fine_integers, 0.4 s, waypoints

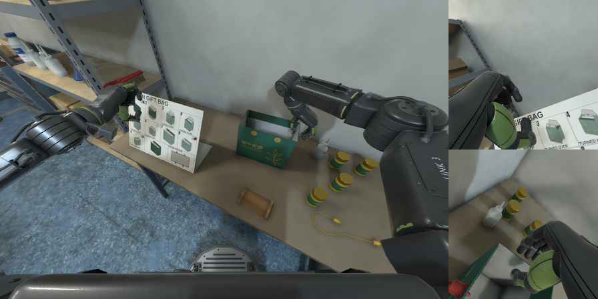R 559 -314 976, -1 0 -100, -34 -94 0, 27, tips 15 26 124, 21 67 126, 4 67 125, -12 68 122, -28 70 109. L 522 270 1127, 66 -26 -71, -71 11 -70, 17, tips 17 -25 106, 17 -69 108, 6 -44 74, -10 -40 66, -21 -39 60. Base. Head 0 50. Camera 101 1 1411, 64 0 -77, 0 -100 0
55889,-31392,97583,30922,-5358,-109,2663,1531,2574,12417,2134,6748,12568,357,6726,12479,-1207,6763,12179,-2751,6982,10927,52188,26951,112686,-16251,20263,-9381,1690,1683,-2460,10639,1698,-6923,10750,601,-4377,7395,-995,-4002,6590,-2135,-3860,5988,0,0,0,-12,8714

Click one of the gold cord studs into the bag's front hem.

55957,-31257,108698,30900,-5482,-126,2656,1528,2586,12417,2055,6707,12501,360,6734,12476,-1236,6711,12194,-2735,6955,10913,52140,27012,112699,-16247,20260,-9388,1703,1672,-2445,10639,1756,-6912,10771,575,-4398,7323,-1001,-3999,6580,-2111,-3858,5999,5,3,-4,3,8707
